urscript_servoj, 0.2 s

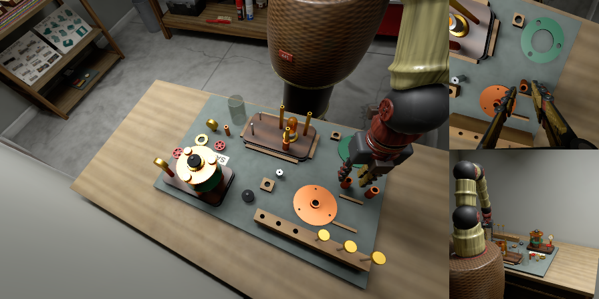R joints -46 21 64 61 -1 35 6, 435 419 93, 0 -1 -100, -65 76 -1, 36. Torso joints 412. Base. Camera 753 421 668, -22 -47 -85, -72 67 -19
servoj([-0.8036, 0.3711, 1.1091, 1.0582, -0.0098, 0.6023, 0.1091])
rq_move(186)
set_torso([0.412])
set_base([0.000, 0.000, 0.0000])

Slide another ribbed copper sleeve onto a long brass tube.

servoj([-0.8006, 0.3706, 1.1094, 1.0577, -0.0004, 0.5995, 0.0982])
set_base([0.000, 0.000, 0.0002])
